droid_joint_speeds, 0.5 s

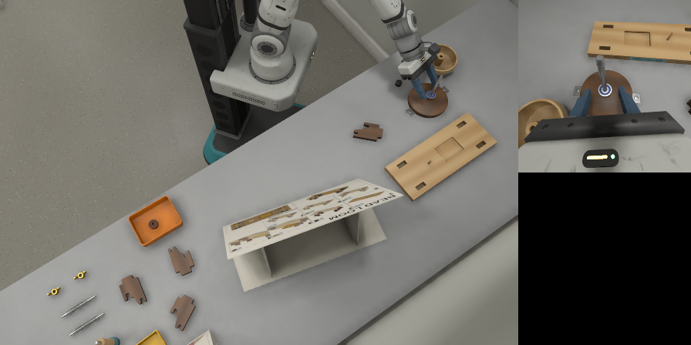R joints -9 12 130 -91 22 -64, 573 -4 914, 63 -28 -73, -41 -91 0, 51. Torso joints 391. Camera 422 -853 2078, -19 33 -93, 93 36 -6

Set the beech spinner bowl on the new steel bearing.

[-0.63, 0.00, -0.01, 0.04, 0.55, 0.38, 0.65, 0.000]
